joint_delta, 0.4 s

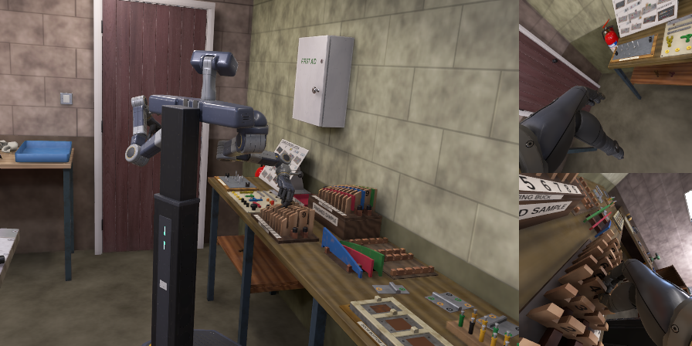R joints -60 71 98 77 -116 -100 93, 375 -177 92, -31 -1 -95, -44 -89 15, 0, tips 15 39 124, 23 54 125, 6 54 124, -10 43 56, -22 41 51. L joints 107 60 -29 91 66 -109 -28, 221 611 288, -1 0 -100, -97 -26 1, 96, tips 15 12 123, 21 -106 124, 4 -106 125, -13 -107 122, -28 -104 102. Torso joints 670. Base. Camera -1326 -1453 710, 74 63 -22, 66 -75 7

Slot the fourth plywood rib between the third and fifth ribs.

R502493504494507503506499t502513496i499493497m500494497r500500500l500500500 B500500500
